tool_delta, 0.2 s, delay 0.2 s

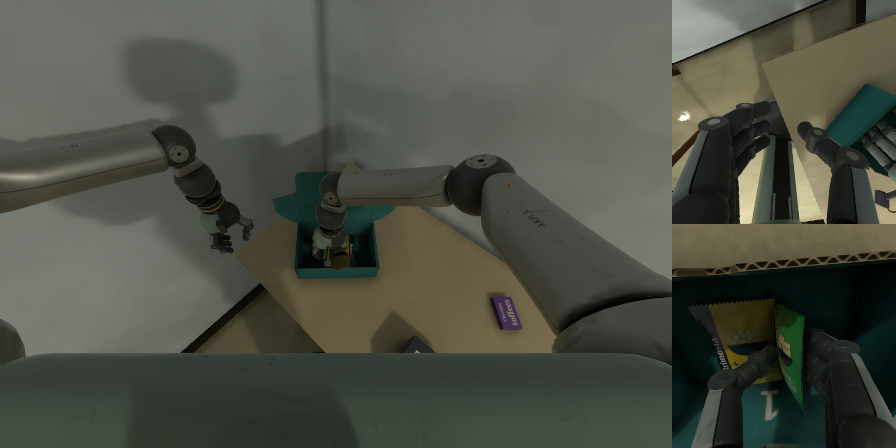R -23 743 376, -5 100 7, -100 -5 -3, 12, tips 0 -15 143, 23 14 146, 0 15 146, -23 15 146. L -281 627 352, 5 100 -6, 91 -2 41, 30, tips 0 25 145, 23 -23 147, 0 -23 146, -23 -23 147. Base. Head 0 57. Camera 776, 0 84 54, 100 0 0

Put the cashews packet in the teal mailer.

R500509503500500500505t500497500i500503500m500503500r500503500 L500500500500500500499t500500500i500500500m500500500r500500500 B500500500
